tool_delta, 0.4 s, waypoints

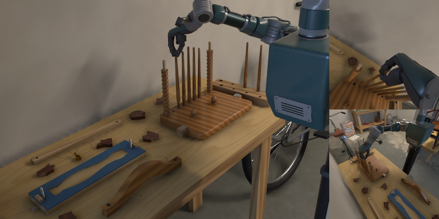R 23 480 1415, -8 99 8, -70 -11 71, 0, tips 15 40 123, 24 53 125, 6 56 125, -9 40 59, -20 38 54. Base. Camera 1558, -2 46 89, 100 5 0

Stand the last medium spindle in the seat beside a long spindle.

R500501507500500500500t501508497i499495498m500497499r500500500l500500500 B500500500
